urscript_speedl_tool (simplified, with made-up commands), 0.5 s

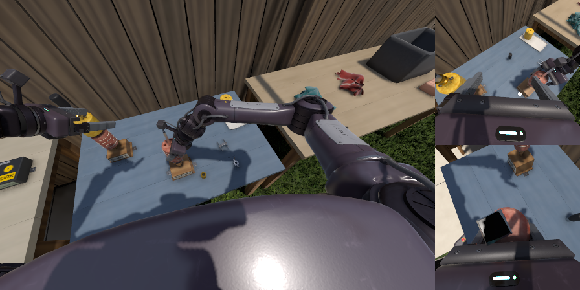R -199 547 296, -58 82 1, 3 0 100, 68. L -370 338 295, 30 69 66, 91 0 -42, 110. Base. Camera 741, 0 86 51, 100 0 0

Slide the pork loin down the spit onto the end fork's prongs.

right: speedl(in_tool([0.017, -0.008, -0.007, -0.01, 0.36, -0.01]), a=5)
right: rq_move(103)
left: speedl(in_tool([0.000, 0.001, 0.000, 0.00, 0.00, 0.00]), a=5)
left: rq_move(0)
set_base([0.000, 0.000, 0.000])
